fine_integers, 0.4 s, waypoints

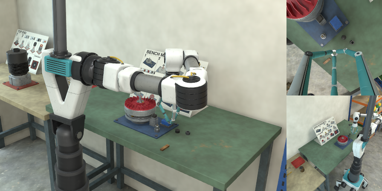R 274 -377 92, 0 0 -100, 19 -98 0, 14, tips 0 -12 199, 12 6 199, -12 7 199. Base. Camera -994 -1008 791, 79 48 -38, 53 -85 1
27389,-37664,9232,31245,2931,58,1428,0,-1228,19892,1236,640,19889,-1241,734,19887,0,0,0

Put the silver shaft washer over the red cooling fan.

32661,-22502,16461,31270,2941,6,0,0,-348,19624,19,-46,19443,-69,26,19457,19,-2,0
